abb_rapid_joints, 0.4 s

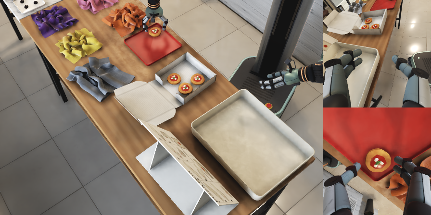R joints 9 53 82 52 -95 52, 446 -550 842, 0 0 -100, 53 -85 0, 77, tips 0 -47 146, 12 46 147, -12 46 147. L joints 24 11 92 64 -97 6, 560 118 954, 15 -79 -60, -96 4 -29, 69, tips 0 44 146, 12 -42 146, -12 -43 147. Torso joints 706. Base. Camera 1581 282 2133, -46 -33 -82, -55 83 -3
T_ROB_R: MoveAbsJ [9.4,52.8,82.5,52.1,-94.7,51.8], vmax, fine, tool0;
T_ROB_R: g_MoveTo 76.6;
T_ROB_R: Set_thumb [0.0,-47.4,145.6];
T_ROB_R: Set_index [11.5,46.4,146.7];
T_ROB_R: Set_middle [-11.5,46.1,146.8];
T_ROB_L: MoveAbsJ [24.3,11.2,92.2,63.9,-97.3,6.3], vmax, fine, tool0;
T_ROB_L: g_MoveTo 69.2;
T_ROB_L: Set_thumb [0.0,43.7,145.5];
T_ROB_L: Set_index [11.5,-42.4,146.3];
T_ROB_L: Set_middle [-11.5,-42.8,146.6];
Set_torso [706.4];
Set_base [0.0,0.0,0.0];

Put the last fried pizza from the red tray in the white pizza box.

T_ROB_R: MoveAbsJ [9.2,50.3,80.2,49.5,-92.7,53.2], vmax, fine, tool0;
T_ROB_R: g_MoveTo 77.1;
T_ROB_R: Set_thumb [0.0,-46.8,145.5];
T_ROB_R: Set_index [11.5,46.7,146.7];
T_ROB_R: Set_middle [-11.5,45.9,146.8];
T_ROB_L: g_MoveTo 70.1;
T_ROB_L: Set_thumb [0.0,44.0,145.5];
T_ROB_L: Set_index [11.5,-42.7,146.3];
T_ROB_L: Set_middle [-11.5,-43.2,146.6];
